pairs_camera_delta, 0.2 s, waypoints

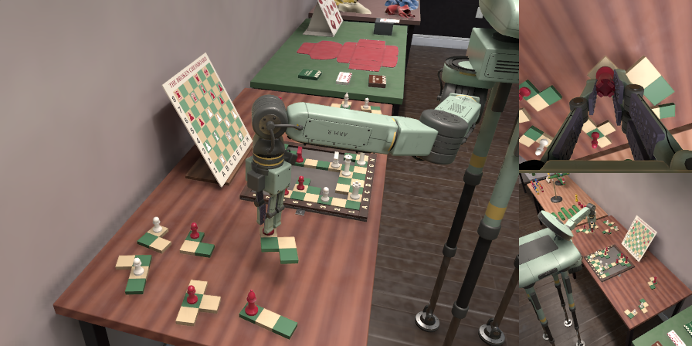R 16 102 990, -1 85 52, 74 36 -57, 20. Base. Camera 731, 1 -85 -53

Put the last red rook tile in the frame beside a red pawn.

position x=-3 y=-48 z=+41 rotation rx=+0.3 ry=-13.3 rz=-8.4 grip=-19 | base forward=+0 left=+0 turn_left=+0.0
